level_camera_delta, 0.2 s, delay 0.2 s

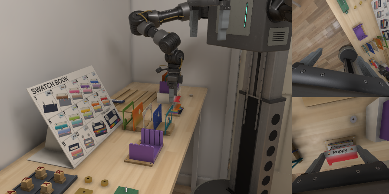R 141 413 1314, 0 100 0, 26 0 97, 100. L 166 54 745, 0 100 0, -44 0 90, 110. Base. Camera 494, 0 30 95, 100 0 0

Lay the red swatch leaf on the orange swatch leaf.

R502510500500505500497 L500500501 B500500500
